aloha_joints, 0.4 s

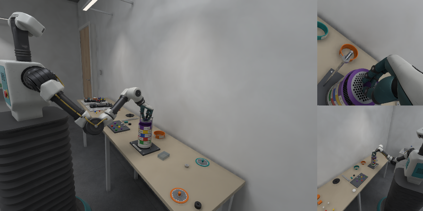R joints 29 27 99 17 -92 16, 542 -400 225, 0 -1 -100, 96 -26 0, 4, tips 15 36 124, 25 54 126, 6 56 125, -10 43 56, -22 41 51. Torso joints 405. Base. Camera -233 -1086 609, 77 58 -26, 61 -79 7
[0.509, 0.463, 1.731, 0.293, -1.598, 0.279, 0.04, 0.015, 0.036, 0.124, 0.025, 0.054, 0.126, 0.006, 0.056, 0.125, -0.010, 0.043, 0.056, -0.022, 0.041, 0.051, 0.405, 0.000, 0.000, 0.000]

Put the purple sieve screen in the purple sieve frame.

[0.487, 0.463, 1.724, 0.298, -1.568, 0.275, 0.00, 0.016, 0.043, 0.122, 0.023, 0.048, 0.124, 0.006, 0.052, 0.123, -0.010, 0.043, 0.056, -0.021, 0.041, 0.051, 0.405, 0.000, 0.000, 0.000]
